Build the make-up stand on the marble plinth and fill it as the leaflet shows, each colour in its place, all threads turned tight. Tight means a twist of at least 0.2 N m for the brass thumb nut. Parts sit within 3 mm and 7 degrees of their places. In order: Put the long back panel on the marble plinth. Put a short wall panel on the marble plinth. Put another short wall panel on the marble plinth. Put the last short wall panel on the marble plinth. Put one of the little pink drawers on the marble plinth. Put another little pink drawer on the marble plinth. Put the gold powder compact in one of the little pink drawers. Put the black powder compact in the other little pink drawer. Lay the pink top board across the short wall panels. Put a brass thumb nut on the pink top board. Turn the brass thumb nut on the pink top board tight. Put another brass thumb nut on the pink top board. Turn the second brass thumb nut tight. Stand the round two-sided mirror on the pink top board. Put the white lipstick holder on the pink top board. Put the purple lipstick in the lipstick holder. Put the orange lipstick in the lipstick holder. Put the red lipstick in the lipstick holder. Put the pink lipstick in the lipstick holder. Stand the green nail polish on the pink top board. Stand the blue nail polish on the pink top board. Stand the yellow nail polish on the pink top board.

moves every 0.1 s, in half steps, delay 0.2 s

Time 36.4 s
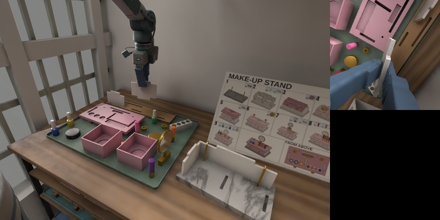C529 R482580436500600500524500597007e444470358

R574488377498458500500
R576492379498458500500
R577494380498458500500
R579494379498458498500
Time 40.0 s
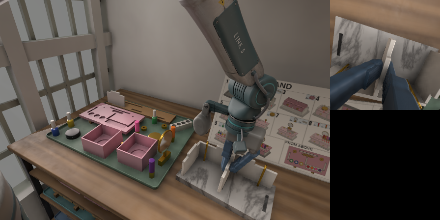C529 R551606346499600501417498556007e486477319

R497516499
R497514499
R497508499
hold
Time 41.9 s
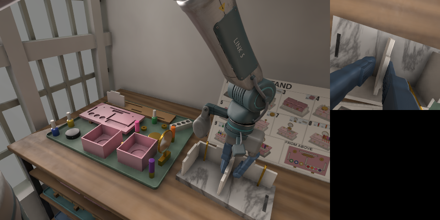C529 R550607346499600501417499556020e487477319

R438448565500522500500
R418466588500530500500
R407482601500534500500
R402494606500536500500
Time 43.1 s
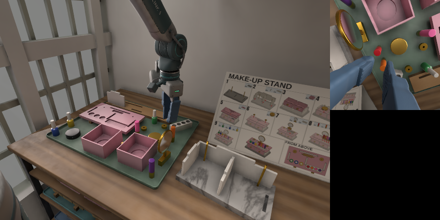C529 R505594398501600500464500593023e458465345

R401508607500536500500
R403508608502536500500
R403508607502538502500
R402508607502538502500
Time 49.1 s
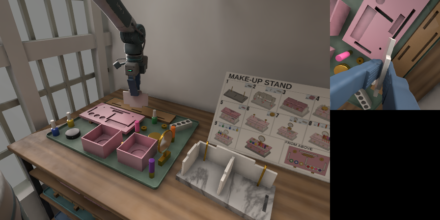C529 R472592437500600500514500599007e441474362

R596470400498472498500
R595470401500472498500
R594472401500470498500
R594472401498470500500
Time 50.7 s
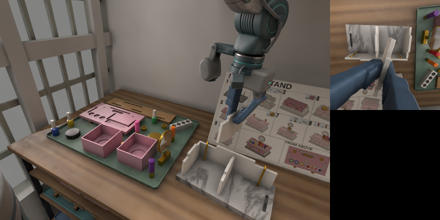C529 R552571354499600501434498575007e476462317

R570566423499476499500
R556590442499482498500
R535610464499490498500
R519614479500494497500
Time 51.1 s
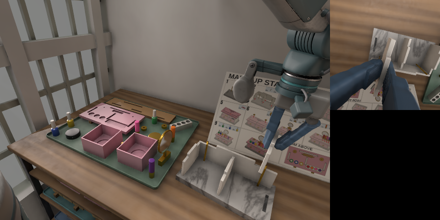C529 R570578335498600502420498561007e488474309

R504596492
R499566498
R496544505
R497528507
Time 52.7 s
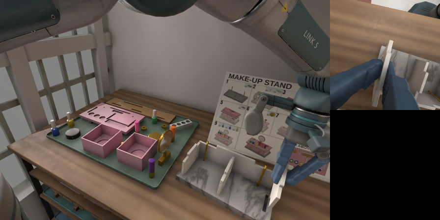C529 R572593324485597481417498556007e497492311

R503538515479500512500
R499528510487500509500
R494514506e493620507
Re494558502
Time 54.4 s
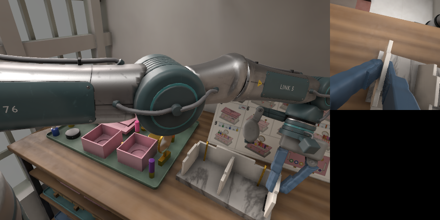C529 R573602326474589464418499557007e501533318

hold
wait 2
Re501508502
R493500500e500528500 B500499500
R491500501e495542503 B500498500
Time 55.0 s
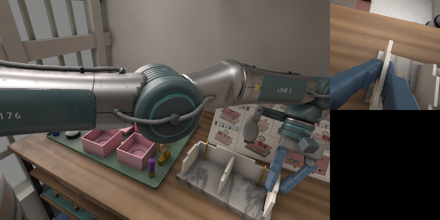C529 R572602326473589463418499557007e500537318

R489500502 B500496500
R489502502 B500496500
hold
hold
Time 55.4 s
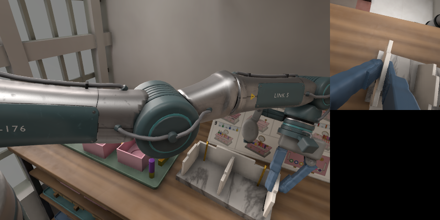C529 R572602326474589464418499557007e500544318

hold
hold
R500480500
R503458501
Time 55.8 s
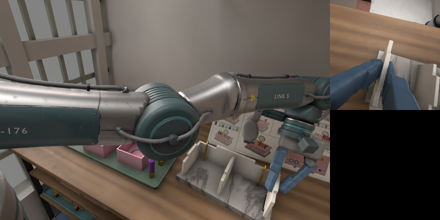C529 R572602326474589463418499557007e500545318

R504438502e511414505
R501432502
R498424501
R494428499
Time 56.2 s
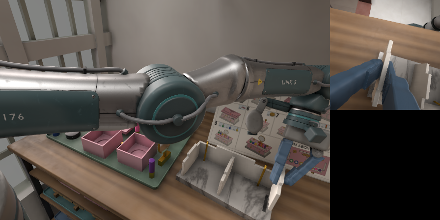C529 R573595326473589463418499557007e501537318

R488436496
R480446492
R468464488
R467468486
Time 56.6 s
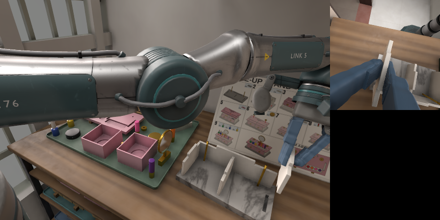C529 R573579326474590464418499557007e502530318

R471482488
hold
R474492491
hold
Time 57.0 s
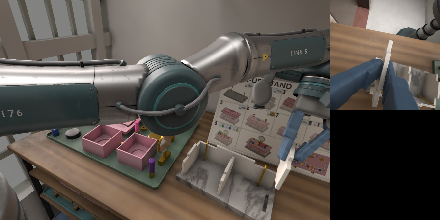C529 R571575325471588463418497558007e502533318

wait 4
R471490493
R462488497501498494500
R445484503498498494500
R432480507497498495500
R431480505
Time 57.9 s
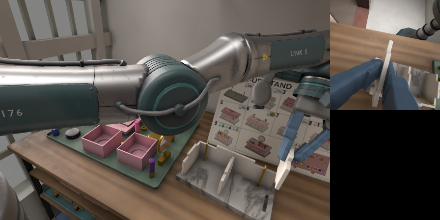C529 R571576325471588463418497558007e502533318

R436490490
hold
hold
R435484493
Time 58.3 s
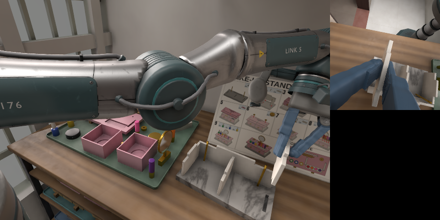C529 R570575327471587461418498557007e501531320

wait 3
R448488494
R459490496501498497500
R472492497
R487496499499500498500
R502498499501500497500
R507510496
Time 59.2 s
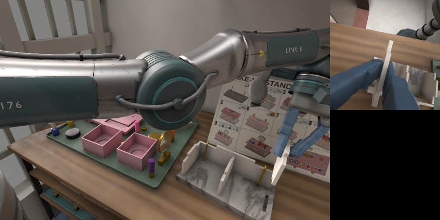C529 R569575328470587461418498557007e501531320

R505502497502500499500
R496498498
R494496499501500502500
R492500498e498466501
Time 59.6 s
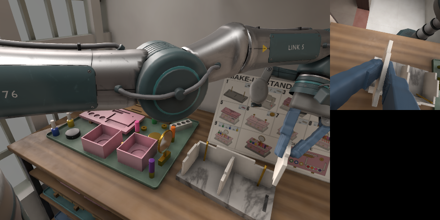C529 R570575327470587461418498558007e501527320

hold
hold
hold
hold
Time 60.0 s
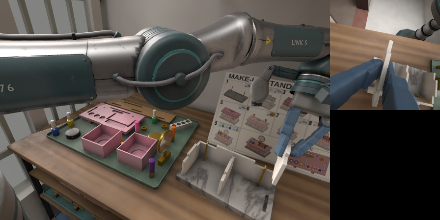C529 R570575327469587461418497558007e501523319

hold
hold
R481494493497500507500
R468486488495500513500
R460478483492500517500
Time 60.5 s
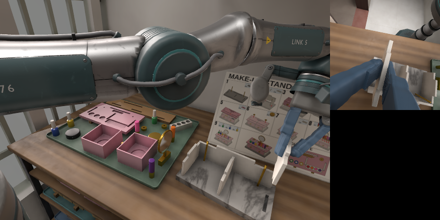C529 R570575327470587461418497558007e501522319

R459478484492500517500
R466484488496500512500
R477490493497500507500
R479490492497500507500
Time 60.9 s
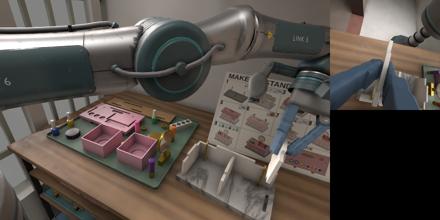C529 R564571325461582458419491558007e501517319

R472488489496500509500
R471488489498500508500
R477496492
R492510498503500494500
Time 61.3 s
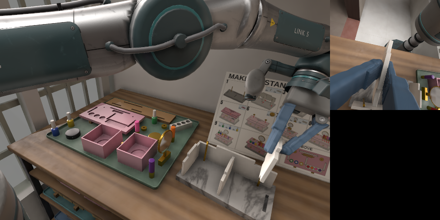C529 R561570324457579456419488558007e500510319

R503522501506500483500
R510526506508500477500
R514524508510500478500
R510516505507500484500
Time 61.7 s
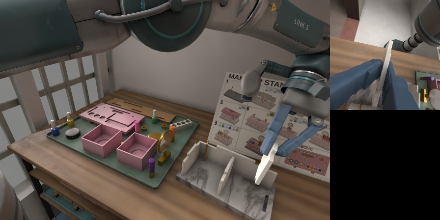C529 R558571323458580457419489558007e498500318

hold
hold
hold
hold
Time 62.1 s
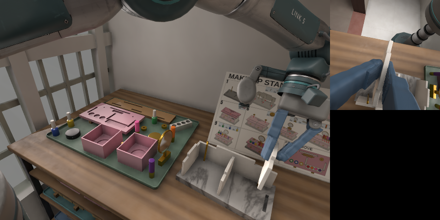C529 R560574324467585460418496558007e496493317

hold
hold
R496500501
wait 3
B500499500
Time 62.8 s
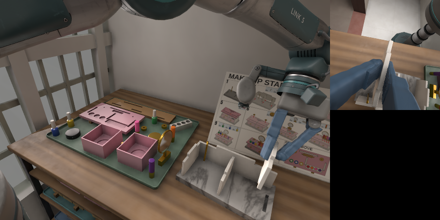C529 R560574324467586460418496558007e496493318

B501491500
B501478500
B502469500
B502471500
B501484500
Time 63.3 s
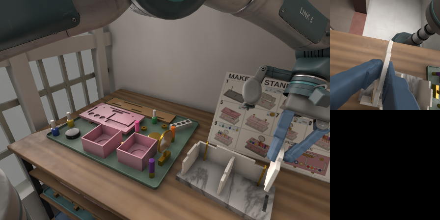C529 R565574321468586460418496557007e499493316

hold
hold
hold
hold
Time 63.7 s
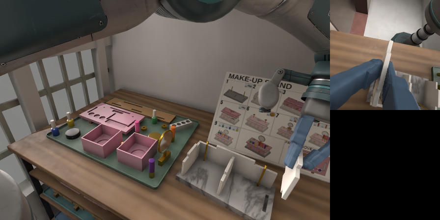C529 R570574319467586460418496558007e506493312

hold
hold
R501508512501500497500
R508524526501500494500
R511554538502498492500
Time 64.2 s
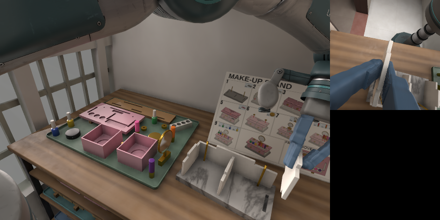C529 R570574318467586460418496558007e506493312

R511584538502498492500
R507604529503498493500
R506610515
R502590506
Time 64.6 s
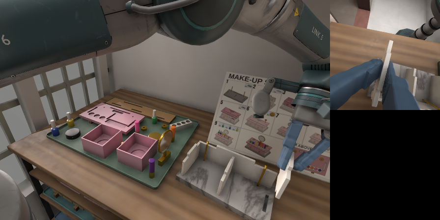C529 R572584325471587460418499557007e507501316

R498562501
R497528499
hold
hold
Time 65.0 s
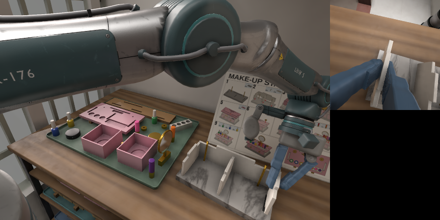C529 R573602327473588461418500557007e509513318

R497500499
hold
R498502501
R499504503
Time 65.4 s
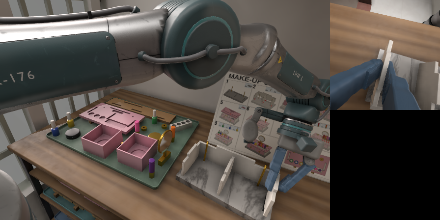C529 R573603327473588461418500557007e509513318

R501508504
R502510506
R502510506
R498510504
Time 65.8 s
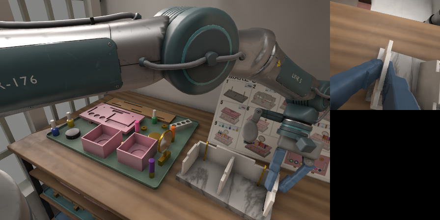C529 R574604328473588461418500557007e509515318

R497510499
R497510499
R497512499502500499500
R497512499
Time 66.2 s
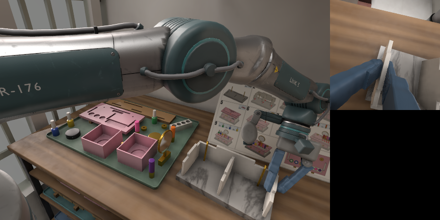C529 R574606328473588461418500557007e509519318

R497512499
R497510499
R497506499
hold
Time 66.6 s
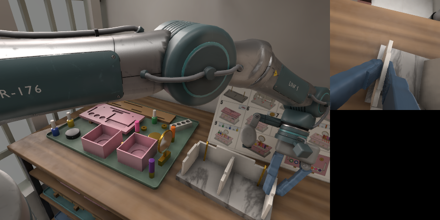C529 R574609328473588462418499557007e509520318

hold
R497504499500500500513
hold
hold
R497500499502500499500
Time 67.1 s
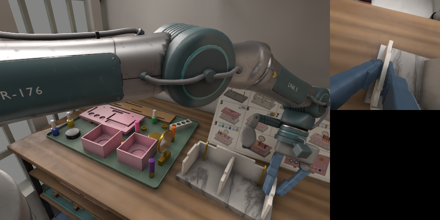C529 R574609328473588461418500557007e509521319

hold
hold
R497496499
R497488499
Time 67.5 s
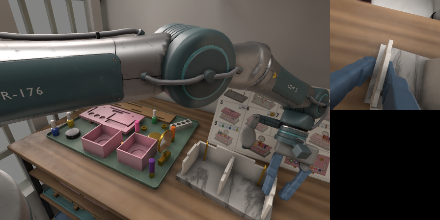C529 R574609329473588461418499557020e509521318

R493468500
R488442503
R475422512503500498497
R455416526505498497497
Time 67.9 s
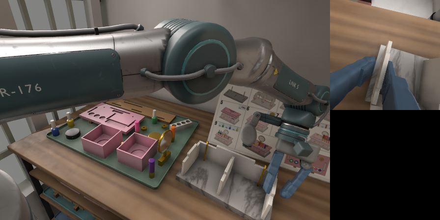C529 R574607329473588461418499557020e509518318

R426426540508496494500
R401444554510496493500
R385462561512496492500
R380476565513496491500
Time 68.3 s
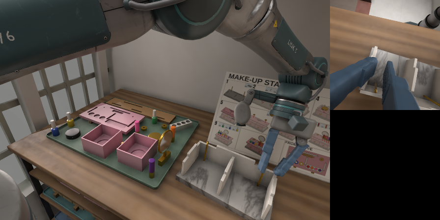C529 R566591334476590464417500555017e503494320

R376486567515496493500
R377492567515496493500
R376498569515496493500
R375500568516496492500
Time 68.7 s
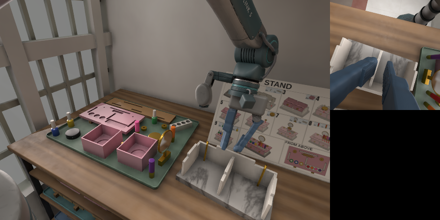C529 R543585347483594471415501553017e487470323

R376504569517496493500
R377508567517496493500
R378514569515496494500
R378518568515494494500
